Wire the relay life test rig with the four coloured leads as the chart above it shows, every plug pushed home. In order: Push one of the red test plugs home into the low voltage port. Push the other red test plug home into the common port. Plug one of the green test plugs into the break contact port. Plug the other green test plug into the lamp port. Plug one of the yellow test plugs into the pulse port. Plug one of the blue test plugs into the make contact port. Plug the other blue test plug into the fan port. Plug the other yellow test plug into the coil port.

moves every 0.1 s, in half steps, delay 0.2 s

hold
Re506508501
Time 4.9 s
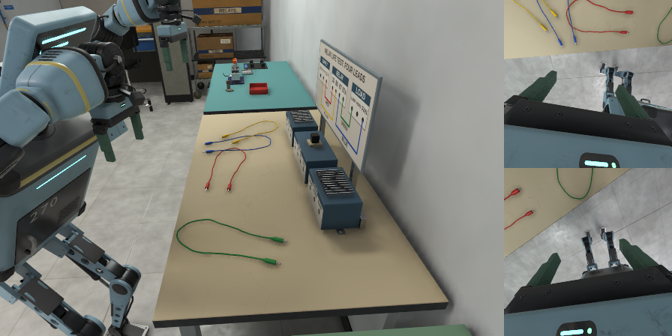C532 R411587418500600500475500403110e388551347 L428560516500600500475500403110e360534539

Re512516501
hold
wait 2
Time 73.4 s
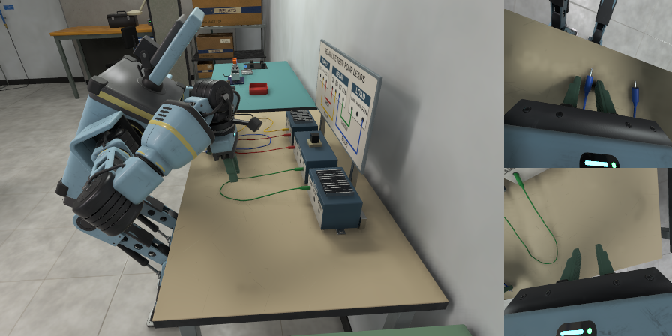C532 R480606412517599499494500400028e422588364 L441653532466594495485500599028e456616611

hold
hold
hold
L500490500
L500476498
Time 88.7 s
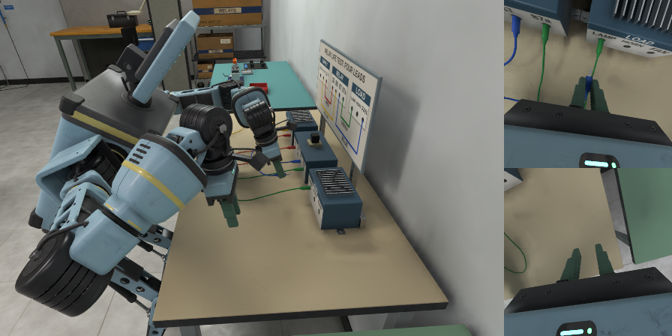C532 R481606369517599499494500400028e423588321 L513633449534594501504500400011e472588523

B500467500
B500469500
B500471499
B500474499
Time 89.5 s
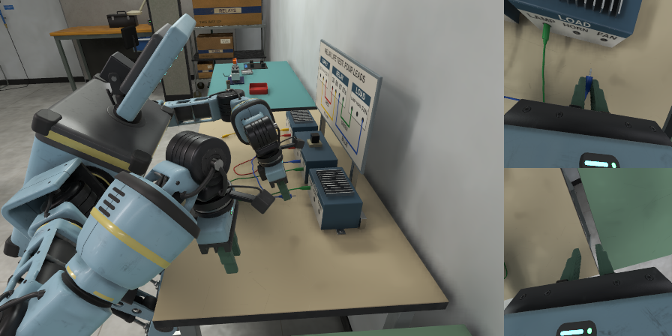C532 R482606341517599499494500400028e424588294 L514633422534594501504500400011e474588495

B500493500
hold
hold
hold
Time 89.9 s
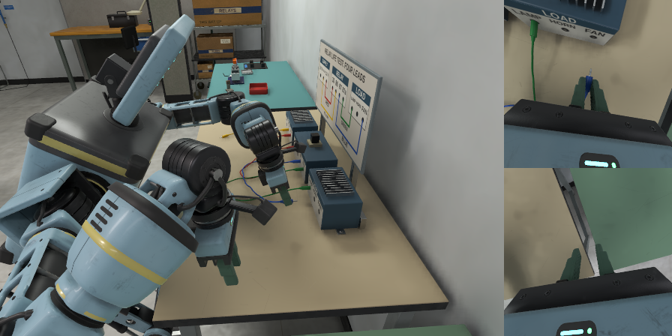C532 R483606336517599499494500400028e424588289 L514633417534594501504500400011e474588490

hold
hold
hold
L508510501
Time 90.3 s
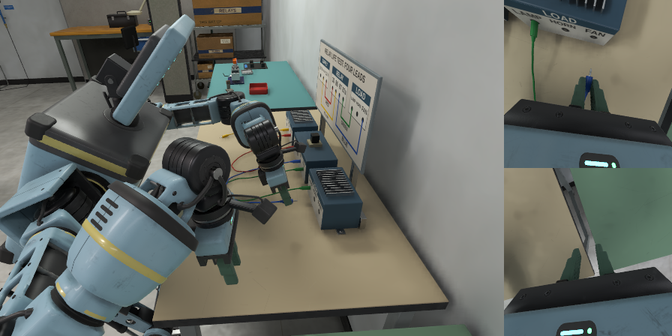C532 R483606337517599499494500400028e424588289 L514633417534594501504500400011e474588490

L518524502
L532538501
L540546502500498500500
L538540502
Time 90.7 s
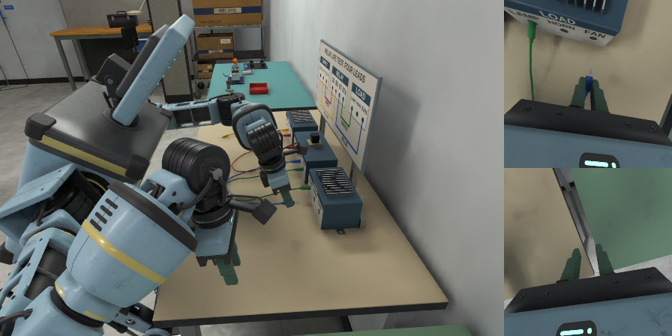C532 R483606336517599499494500400028e424588289 L516635417534594501504500400011e474590490

L532528501500498498500
L524514501
L516504500
L508500501
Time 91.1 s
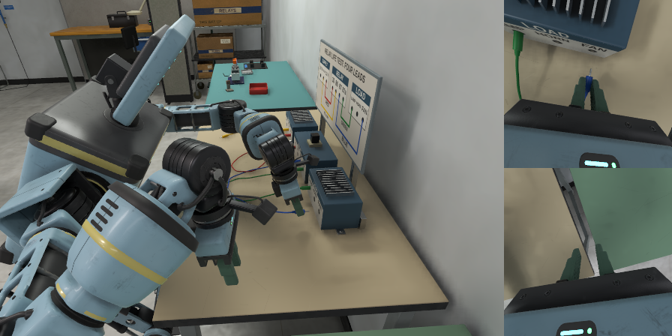C532 R483606336517599499494500400028e424588289 L524643417534594501505500400011e474595487

L502500500
hold
hold
L506502505502500498500
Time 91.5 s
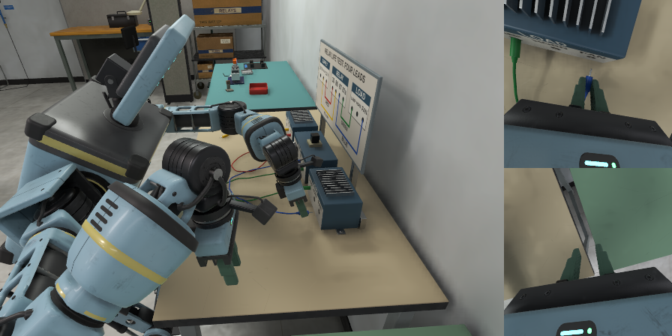C532 R483606336517599499494500400028e424588289 L526644417534594502505500400011e474595486

L511506509502502496500
L513504507
L514502503
L512500499
L510500499
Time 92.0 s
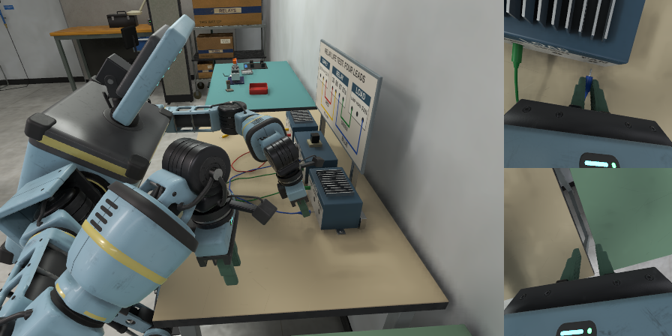C532 R483606336517599499494500400028e424588289 L528644419536593502504501400011e474596487

L512500501
L514500501
L516500502
L522502502
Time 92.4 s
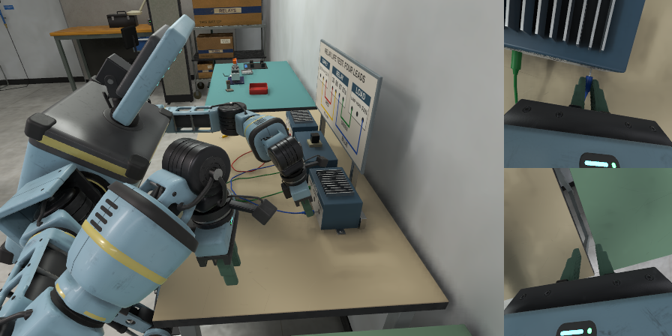C532 R483606336517599499494500400028e424588289 L531645419536593502504501400011e474596485

L526502503
L526502503
L526502503498498496500
hold
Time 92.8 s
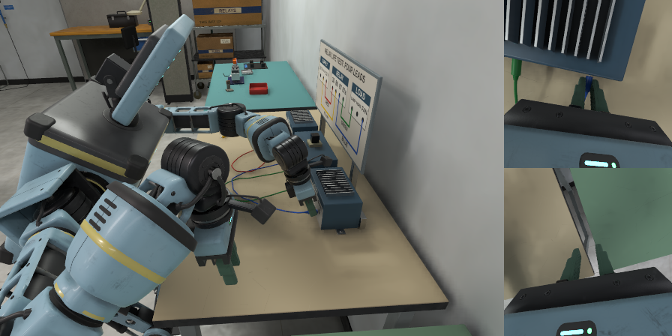C532 R482606337517599499494500400028e424588289 L534644419535594502504501400011e474596482

L512502501498500498500
L504502500500500500500e500492502
L500502500
L498502500
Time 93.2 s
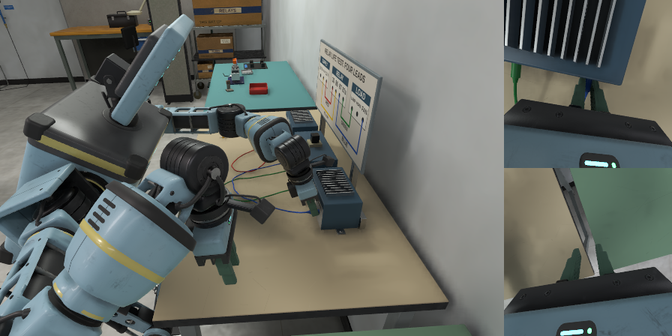C532 R482606337517599499494500400028e424588289 L534644419534594502505501400011e474596482

hold
L498502500
hold
hold
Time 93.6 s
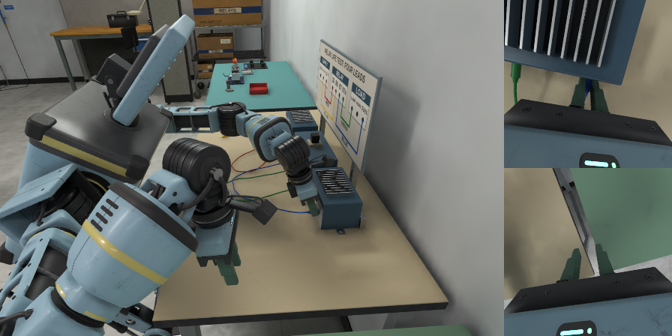C532 R483606336517599499494500400028e425588289 L534644419535594502505501400011e474595483

E509502
E532506
L496500500500500502500 E560511
E578514
E574514
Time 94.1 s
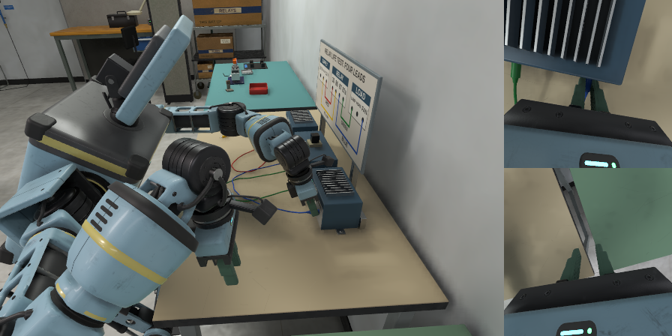C532 R483606336517599499494500400028e424588289 L534644419535594502505501400011e474595483

E550509
hold
hold
hold
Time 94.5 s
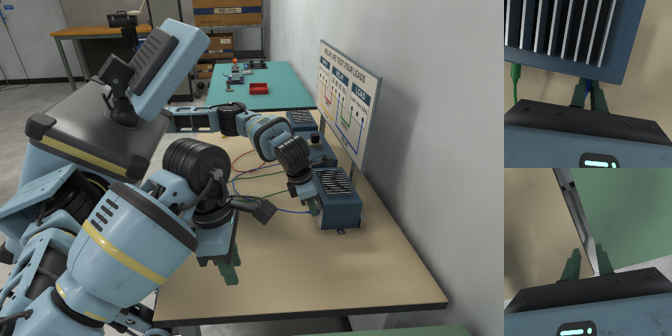C532 R483606336517599499494500400028e424588289 L534644419535594502505500400011e474595483

hold
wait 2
L497502501499500502517
hold
hold
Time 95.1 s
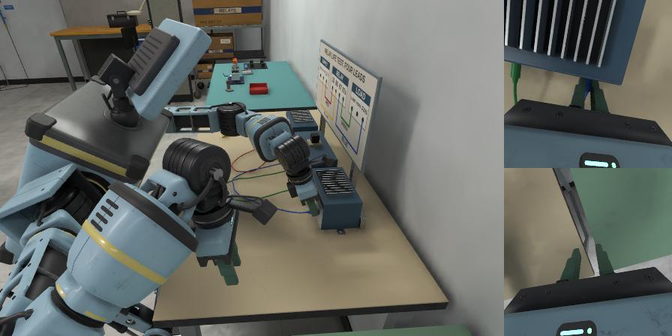C532 R483606336517599499494500400028e424588289 L534644419535594502505500400011e474595483

hold
L498496499
L492486498
L486476502
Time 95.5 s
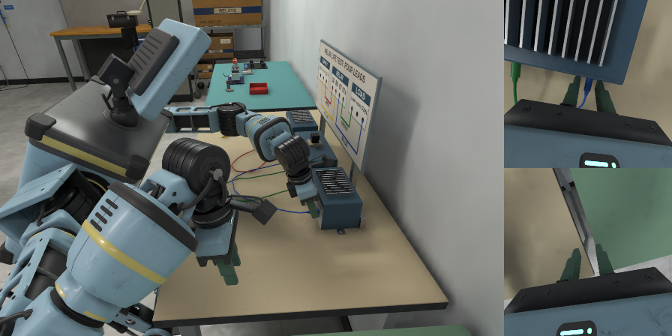C532 R483606336517599499494500400028e424588289 L534644419534594502505500400028e474595483

L475462518500502500500
L465454540500504500500
L463462571500512500500
L461476595500524500500e490488621
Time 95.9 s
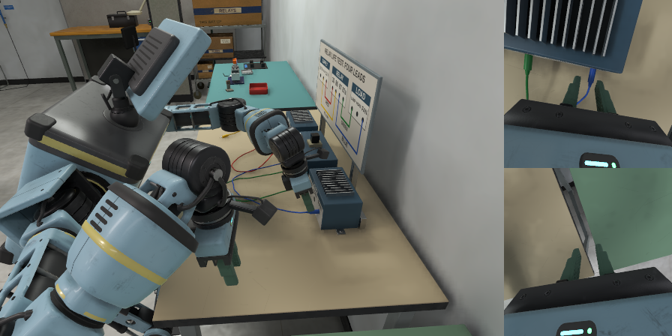C532 R483606336517599499494500400028e424588289 L529637423534594501503500400028e474592491

L462488602500534500500e481494628
L463496600502544501500e471504625
L462502593502552501500
L457506590501560503500
